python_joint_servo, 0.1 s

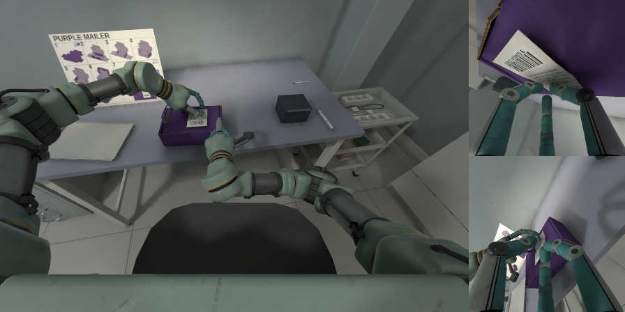R joints 49 7 -80 122 21 -129 -64, 511 48 881, 97 9 -25, -25 -2 -97, 9, tips 0 -26 147, 6 -1 145, -6 -1 145. L joints 84 38 -92 76 -89 55 104, 662 140 843, 34 -55 -76, 14 83 -54, 14, tips 0 14 146, 13 -7 147, -13 -8 147. Torso joints 262. Base. Head 0 53. Camera 96 1 1289, 60 0 -80, 0 -100 0
right.servo_j([0.848, 0.130, -1.392, 2.126, 0.373, -2.252, -1.119])
right.gripper.move(0.009)
right.move_thumb(0.000, -0.026, 0.147)
right.move_index(0.006, -0.001, 0.145)
right.move_middle(-0.006, -0.001, 0.145)
left.servo_j([1.474, 0.661, -1.604, 1.324, -1.561, 0.953, 1.808])
left.gripper.move(0.014)
left.move_thumb(0.000, 0.014, 0.146)
left.move_index(0.013, -0.007, 0.147)
left.move_middle(-0.013, -0.008, 0.147)
torso.move(0.262)
base.move(0.000, 0.000, 0.000)
head.move(0.000, 0.925)

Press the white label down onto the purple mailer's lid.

right.servo_j([0.859, 0.263, -1.323, 2.263, 0.433, -2.250, -1.158])
right.gripper.move(0.008)
right.move_thumb(0.000, -0.027, 0.147)
right.move_index(-0.005, -0.003, 0.140)
right.move_middle(0.004, -0.002, 0.140)
left.servo_j([1.459, 0.654, -1.608, 1.307, -1.557, 0.953, 1.795])
left.gripper.move(0.029)
left.move_thumb(0.000, 0.036, 0.153)
left.move_index(0.014, -0.007, 0.147)
left.move_middle(-0.013, -0.007, 0.147)
